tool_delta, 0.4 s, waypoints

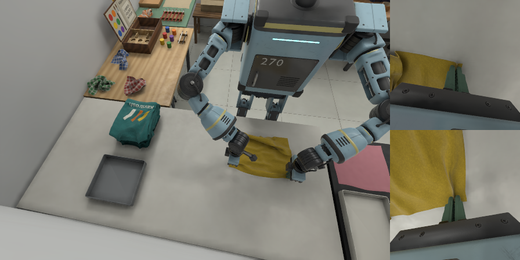R 159 927 366, -1 100 -2, -27 -3 -96, 3. L 430 927 290, -1 100 0, -26 -1 -97, 3. Base. Camera 1741, -3 86 52, 100 3 0

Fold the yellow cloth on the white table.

R500496487500500500503 L501495488501500500503 B500500500
